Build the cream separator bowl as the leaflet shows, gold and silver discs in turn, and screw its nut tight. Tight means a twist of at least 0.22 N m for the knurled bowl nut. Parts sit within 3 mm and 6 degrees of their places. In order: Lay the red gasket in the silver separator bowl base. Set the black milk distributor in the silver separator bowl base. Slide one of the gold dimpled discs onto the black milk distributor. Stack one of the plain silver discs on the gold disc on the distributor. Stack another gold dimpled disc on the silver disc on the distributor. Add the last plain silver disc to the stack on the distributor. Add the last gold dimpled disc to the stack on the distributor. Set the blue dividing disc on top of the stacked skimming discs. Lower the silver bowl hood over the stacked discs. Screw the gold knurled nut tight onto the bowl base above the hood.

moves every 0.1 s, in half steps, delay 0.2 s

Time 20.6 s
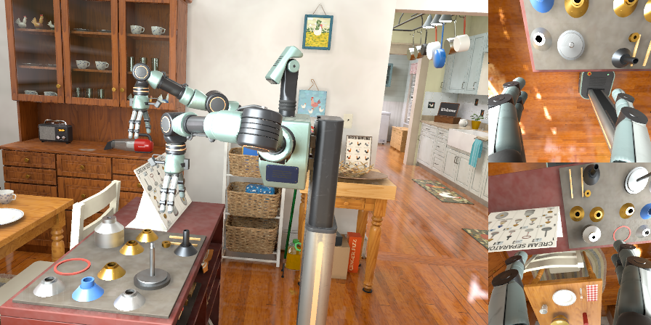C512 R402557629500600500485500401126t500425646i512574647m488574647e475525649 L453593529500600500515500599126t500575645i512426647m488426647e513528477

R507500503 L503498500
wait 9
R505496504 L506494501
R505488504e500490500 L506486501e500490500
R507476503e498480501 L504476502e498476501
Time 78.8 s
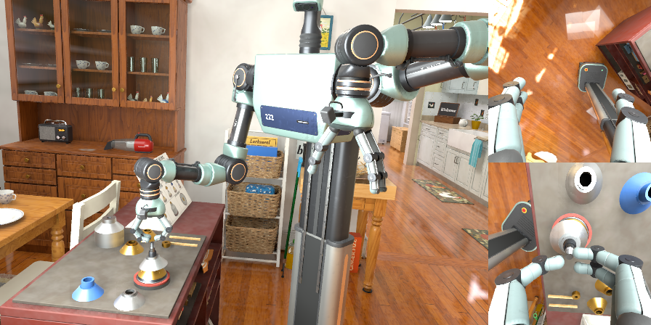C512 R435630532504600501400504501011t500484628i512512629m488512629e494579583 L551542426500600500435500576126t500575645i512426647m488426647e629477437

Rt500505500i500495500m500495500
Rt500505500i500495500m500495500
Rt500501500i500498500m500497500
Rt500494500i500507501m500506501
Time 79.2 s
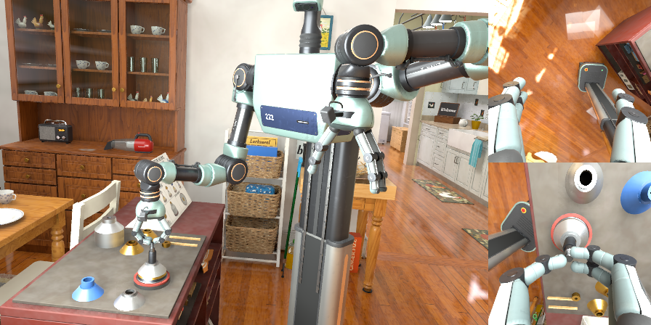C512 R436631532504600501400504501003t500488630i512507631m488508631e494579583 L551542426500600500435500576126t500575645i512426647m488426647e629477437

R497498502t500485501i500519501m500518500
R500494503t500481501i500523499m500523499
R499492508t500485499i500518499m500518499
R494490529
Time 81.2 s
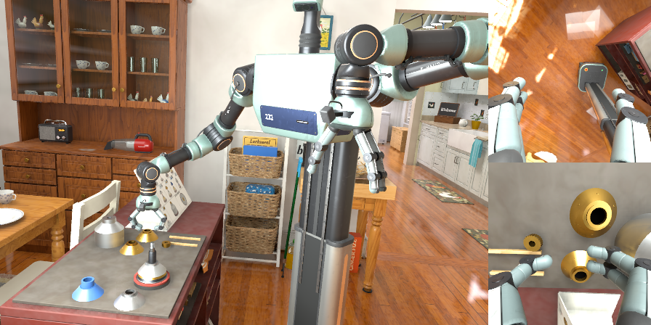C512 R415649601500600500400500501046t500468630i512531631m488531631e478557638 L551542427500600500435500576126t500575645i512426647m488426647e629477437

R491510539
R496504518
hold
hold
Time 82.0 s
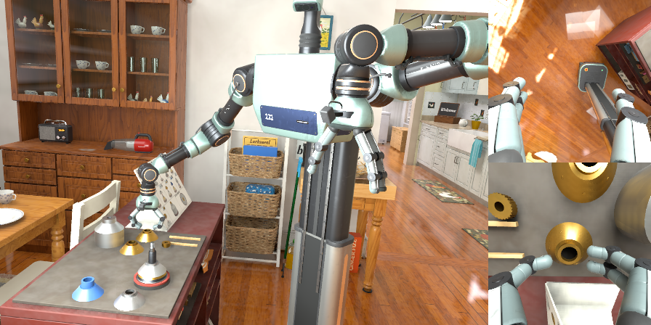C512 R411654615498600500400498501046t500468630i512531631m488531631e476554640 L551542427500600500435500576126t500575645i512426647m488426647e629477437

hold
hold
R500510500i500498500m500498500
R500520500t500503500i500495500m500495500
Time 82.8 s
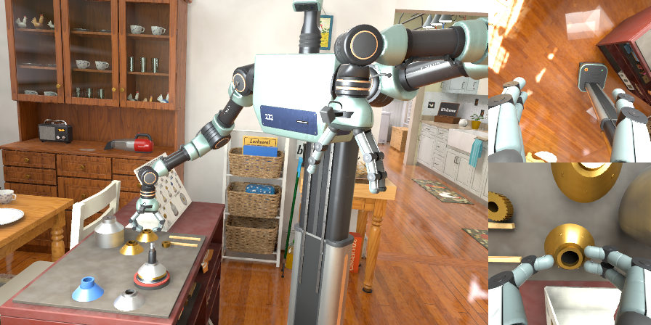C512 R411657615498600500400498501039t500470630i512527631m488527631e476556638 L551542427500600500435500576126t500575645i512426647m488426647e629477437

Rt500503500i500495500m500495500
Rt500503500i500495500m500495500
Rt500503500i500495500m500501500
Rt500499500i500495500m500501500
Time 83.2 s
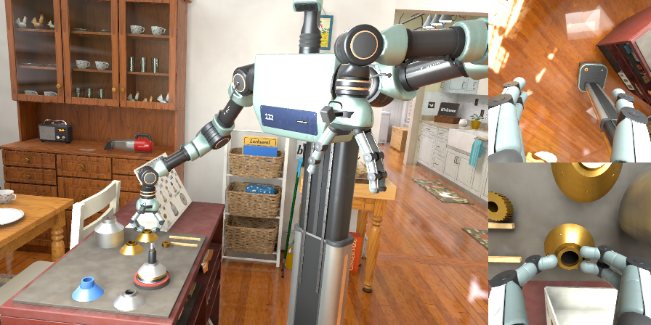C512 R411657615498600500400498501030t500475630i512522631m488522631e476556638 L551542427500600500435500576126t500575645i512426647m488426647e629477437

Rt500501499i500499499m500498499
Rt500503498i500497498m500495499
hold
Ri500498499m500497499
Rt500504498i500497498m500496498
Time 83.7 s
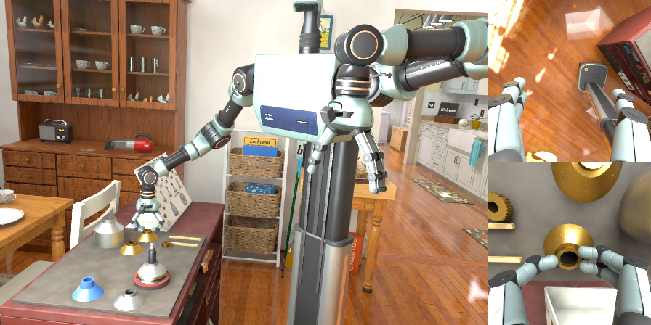C512 R411657615498600500400498501027t500475630i512519631m488521631e476556638 L551542427500600500435500576126t500575645i512426647m488426647e629477437

R501496502
R502490499
R505474487
R511458470m500495498
R517444448t500505498
R525438428t500506498i500495498m500494498
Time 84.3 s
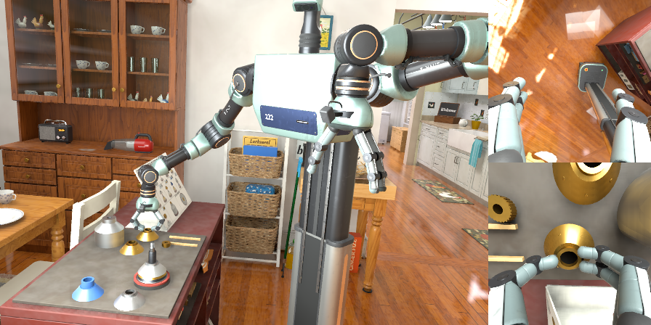C512 R412654614498600500400498501027t500476629i512519630m488521631e476555639 L551542427500600500435500576126t500575645i512426647m488426647e629477437

R527440421
R526442417499500498500t500507497
R527444414i500495498m500493498
R526444417500500497500
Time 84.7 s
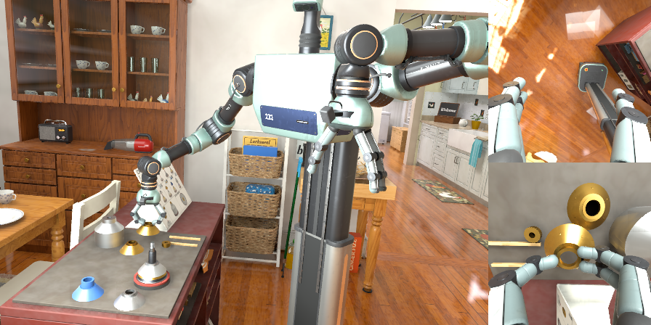C512 R415643602498600500400498501027t500476630i512518630m488520631e477552642 L551542427500600500435500576126t500575645i512426647m488426647e629477437

R528444416m500493497
R528444416
R526444417499500498500
R526444417
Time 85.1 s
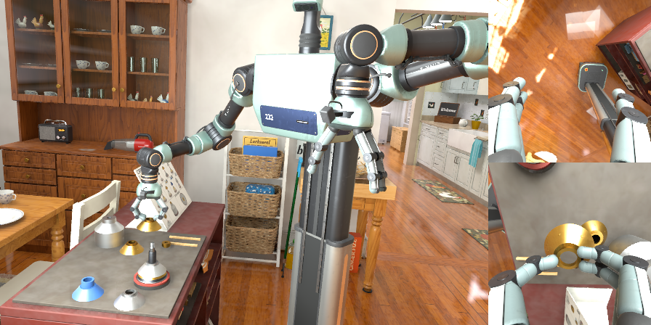C512 R421630581499600500400499501026t500476630i512518630m488520631e478558636 L551542427500600500435500576126t500575645i512426647m488426647e629477437

R529450413
R531458409
R531474406500500497500
R530492405
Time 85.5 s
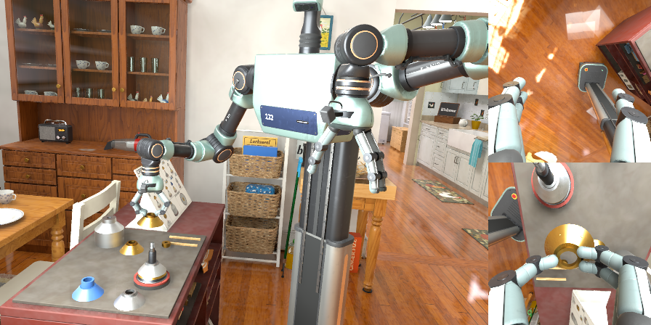C512 R427619562500600500400500501026t500476630i512518630m488520631e481569621 L551542427500600500435500576126t500575645i512426647m488426647e629477437

R528510409
R526522423
R519522444
R513518463
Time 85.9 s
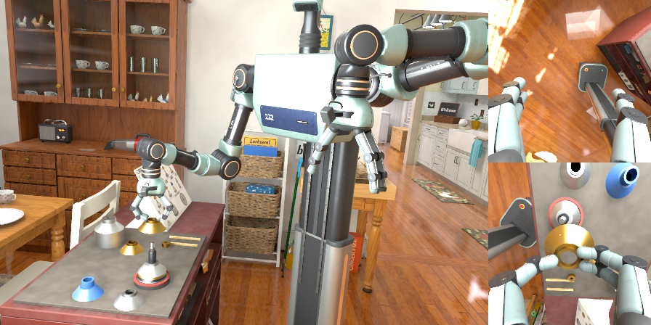C512 R433617542501600500400501501026t500476630i512517630m488520631e489578594 L551542426500600500435500576126t500575645i512426647m488426647e629477437

R507510485
hold
R500498503
hold
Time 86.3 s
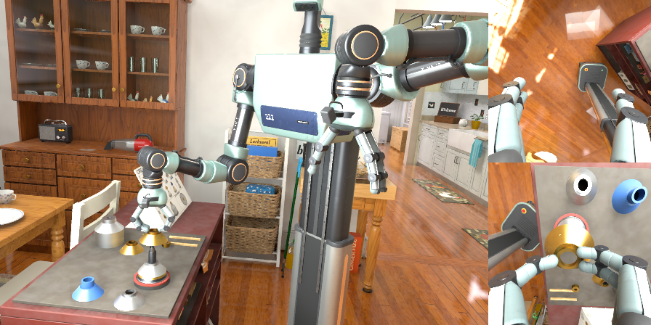C512 R436621532501600500400501501026t500476630i512517630m488520631e495579583 L551542426500600500435500576126t500575645i512426647m488426647e629477437

hold
hold
R500498503
R498498504
hold
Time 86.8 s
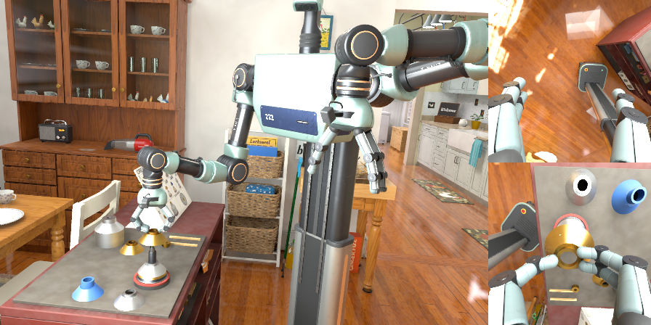C512 R436621532501600500400501501026t500476630i512517630m488520631e495579583 L551542426500600500435500576126t500575645i512426647m488426647e629477437

hold
hold
R498518501500500497500
R497538500504500495500
R498548501
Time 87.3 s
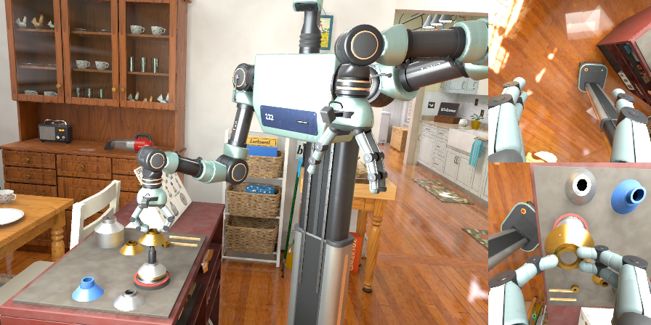C512 R436621532501600500400501501026t500476630i512517630m488520631e494579583 L551542426500600500435500576126t500575645i512426647m488426647e629477437

R501552502
R502554503
R502552503
R501550502
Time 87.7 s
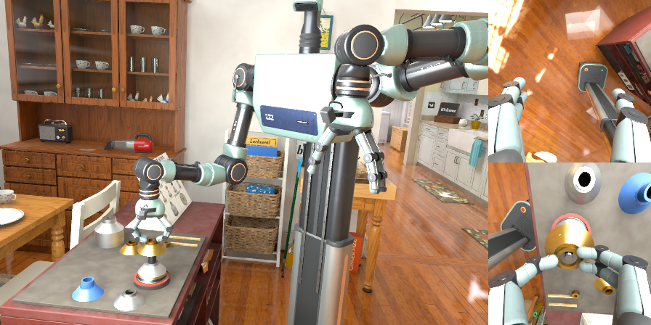C512 R435631532504600502400504501026t500476630i512517630m488520631e494579582 L551542426500600500435500576126t500575645i512426647m488426647e629477437

R500544503
R500536503
R500524503
R501512502
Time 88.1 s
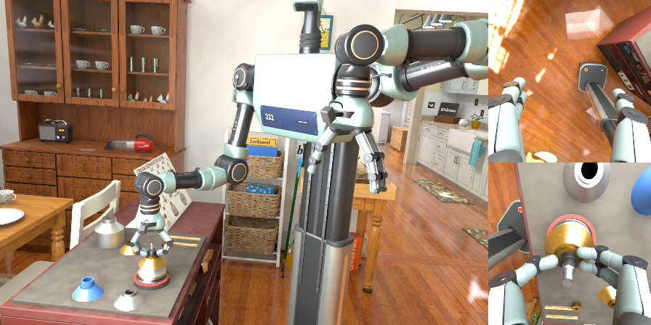C512 R435641532504600502400504501026t500476630i512517630m488520631e494579582 L551542426500600500435500576126t500575645i512426647m488426647e629477437

hold
Ri500497499
hold
Rt500506497m500494497
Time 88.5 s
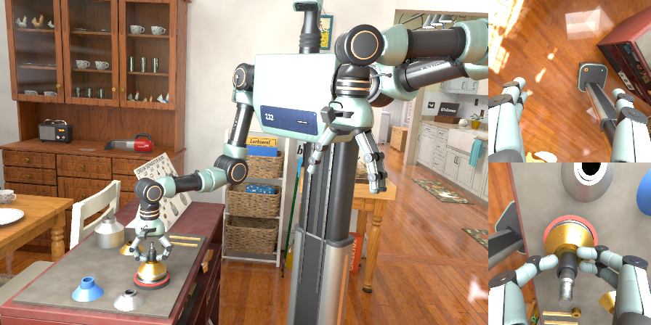C512 R435645532503600502400503501026t500476630i512517630m488520631e494579582 L551542426500600500435500576126t500575645i512426647m488426647e629477437

Rt500502499i500499500m500498499
R500498503t500499500i500501500m500501500
R500494503t500498500i500502500m500502500
R500490500t500496500i500504500m500504500
R497484490t500492500i500510500m500509500
R492482471t500493501i500511500m500509500
R484496450498500501500i500509500
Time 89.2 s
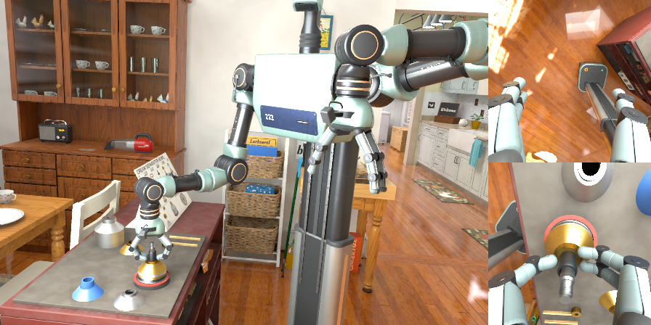C512 R435644532503600502400503501030t500474630i512519630m488522631e494579582 L551542426500600500435500576126t500575645i512426647m488426647e629477437

R478514432498500504500t500499500
R478528422499500506500
R478532425499500506500t500501499
R480532431498498504500
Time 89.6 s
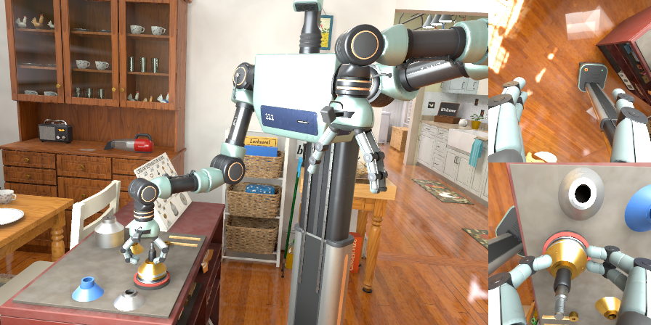C512 R432644521502600501400502501046t500467631i512530630m488530631e491576573 L551542427500600500435500576126t500575645i512426647m488426647e629477437

R484528443498500504500
R487520458498500504500
R493512473
R496506488
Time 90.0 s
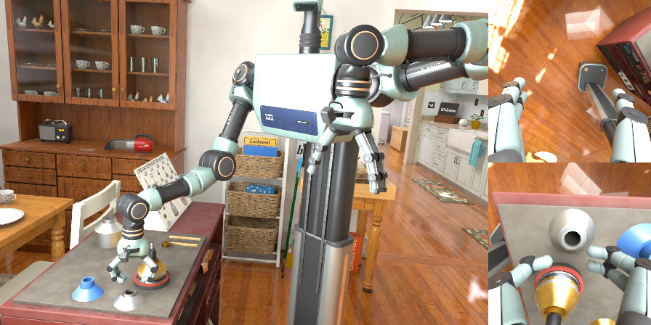C512 R428651507500600501400500500046t500468630i512531630m488531631e482570559 L551542426500600500435500576126t500575645i512426647m488426647e629477437

R499500498498500501500
hold
hold
R500510503t500506500i500496500m500495500
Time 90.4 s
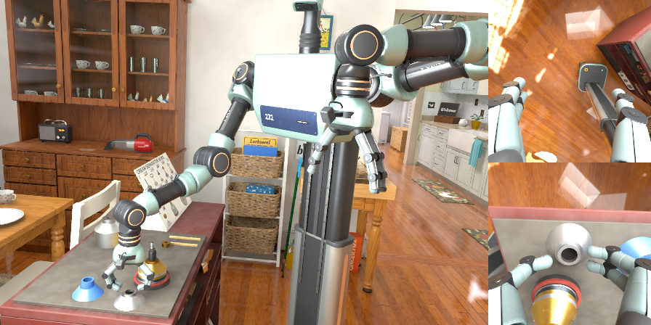C512 R426654501498600500400498500046t500468630i512531630m488531631e480567555 L551542426500600500435500576126t500575645i512426647m488426647e630477437

R500520503t500507500i500495500
R501514504i500495500m500495500
R501504504t500503500i500495500m500495500
Rt500502500i500495500m500495500
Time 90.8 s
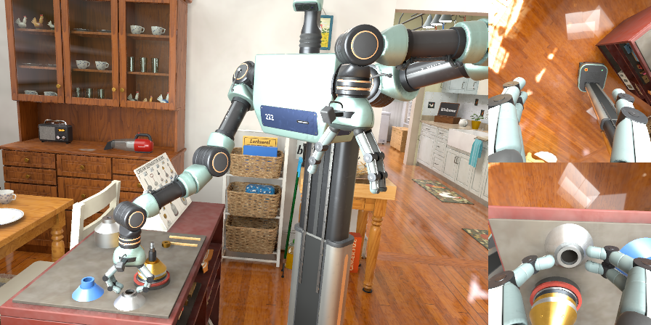C512 R426656502498600500400498500038t500472630i512528630m488527631e478566554 L551542426500600500435500576126t500575645i512426647m488426647e630477437

Rt500497500i500495500m500495500
Ri500495500m500495500
Ri500495500m500495500
Ri500495500m500499500
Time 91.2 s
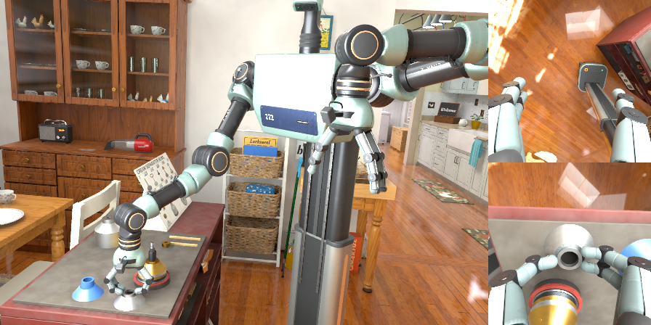C512 R426657502498600500400498500031t500475630i512523630m488523631e478566554 L551542426500600500435500576126t500575645i512426647m488426647e630477437

Ri500495500m500501500
Ri500498500
Rt500506499i500499499m500497499
Rt500507498i500499498m500495498
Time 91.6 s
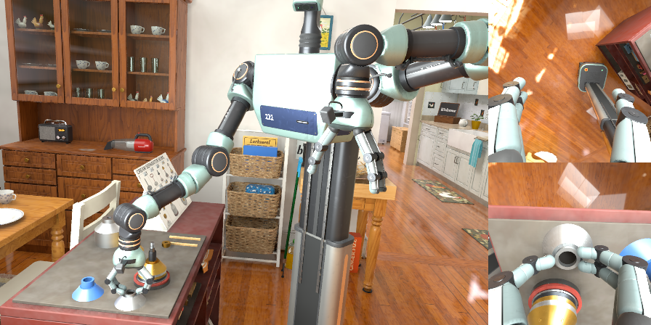C512 R426657502498600500400498500030t500471630i512517631m488520631e478566554 L551542426500600500435500576126t500575645i512426647m488426647e629477437

Rt500506499i500499499m500496499
R500496503t500505499i500496499m500496499
R500494503i500495498m500495498
R500482503t500506498m500494497
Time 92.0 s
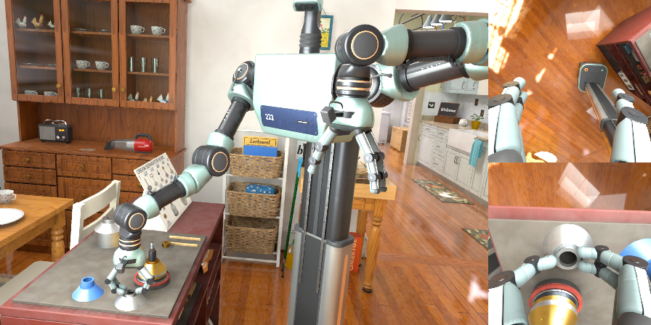C512 R426656502498600500400498500027t500474629i512518631m488519631e478566554 L551542426500600500435500576126t500575645i512426647m488426647e630477437

R500462503
R502436506
R503416510499500498500m500495498
R506408518
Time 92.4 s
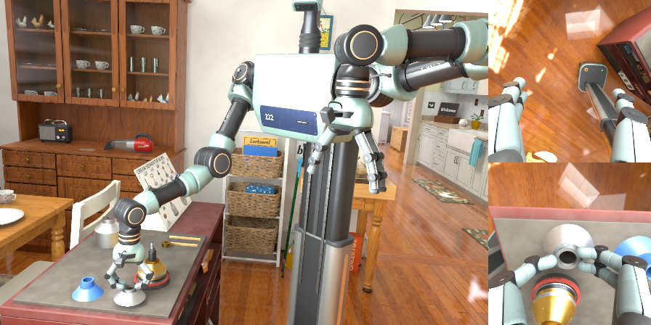C512 R426653502498600500400498500027t500474630i512517631m488518631e480567555 L551542426500600500435500576126t500575645i512426647m488426647e629477437

R508408529500500497500t500507497i500495498m500494498
R509412540t500508496i500494497m500493497
R512418551
R517430564500500497500
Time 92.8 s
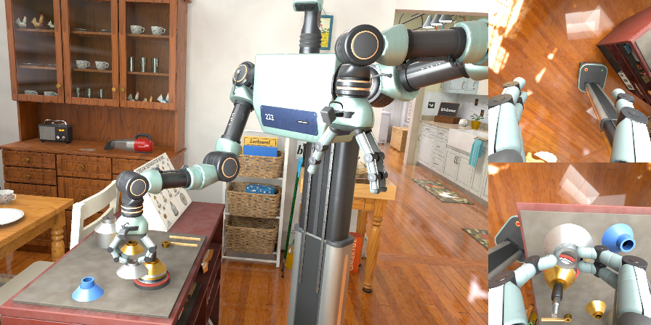C512 R427634505499600499400499500027t500474630i512517631m488518631e486571560 L551542426500600500435500576126t500575645i512426647m488426647e630477437

R520440576
R521464581502500496500
R519496578
R515516566
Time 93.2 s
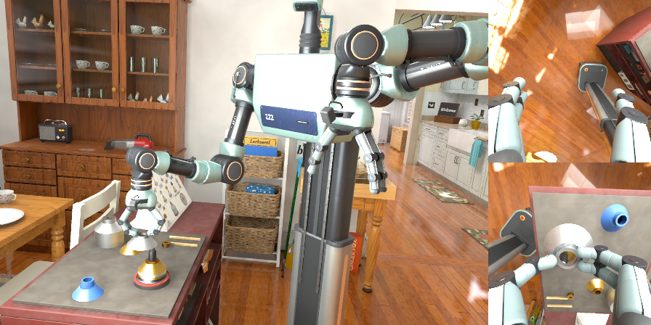C512 R431618518500600499400500500027t500474630i512517631m488518631e490576569 L551542426500600500435500576126t500575645i512426647m488426647e629477437

R510520545t500507497i500495498m500494497
R506516525i500496498m500495497
hold
hold
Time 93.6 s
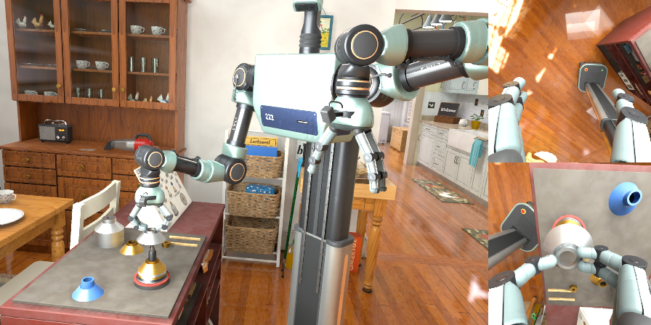C512 R434620531501600500400501500027t500474630i512517631m488518631e493578582 L551542427500600500435500576126t500575645i512426647m488426647e629477437

Rm500495498
hold
R502508503499500498500
R502528503499500496500
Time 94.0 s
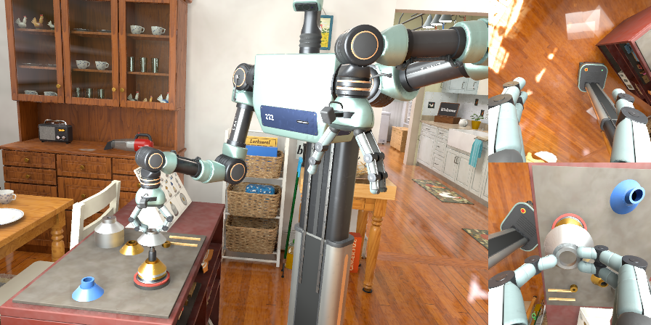C512 R435621532501600500400501500027t500474630i512517631m488518631e493579583 L551542426500600500435500576126t500575645i512426647m488426647e629477437

R502542503
R501546502
R501550502
R500548503
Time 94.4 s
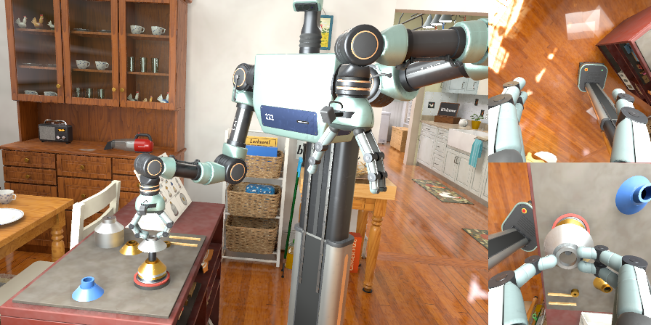C512 R435627532503600500400503500027t500474630i512517631m488518631e493579583 L551542426500600500435500576126t500575645i512426647m488426647e629477437

R500546503
R501544502
R501536502
R500524503
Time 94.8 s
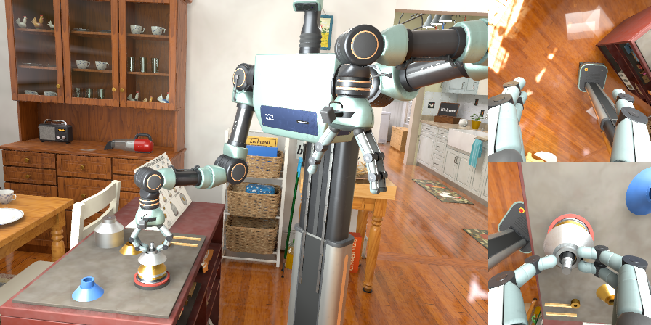C512 R435638532503600500400503500027t500474630i512517631m488518631e494579584 L551542426500600500435500576126t500575645i512426647m488426647e629477437

R500514503
hold
hold
Rt500505498i500497499m500496498
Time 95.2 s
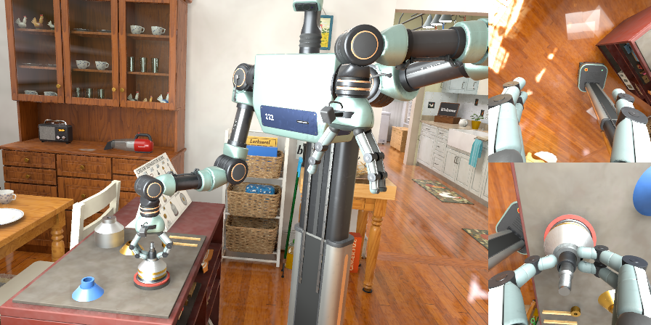C512 R435643532503600500400503500027t500474630i512517630m488518631e494579583 L551542426500600500435500576126t500575645i512426647m488426647e629477437

Rt500502499i500499499m500498499
R501498502t500499500i500501500m500501500
Rt500498500i500502500m500502500
Rt500496500i500504500m500504500
Rt500492501i500511500m500511500
Rt500495500i500512500m500511500
Ri500509500
Rt500500499
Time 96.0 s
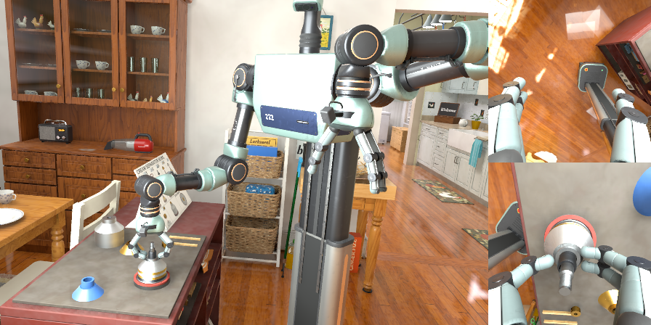C512 R435643532503600500400503500040t500468631i512525631m488525631e494579583 L551542426500600500435500576126t500575645i512426647m488426647e629477437

R500496503
R500492507
R499486526500498500500
R496484550500494500500
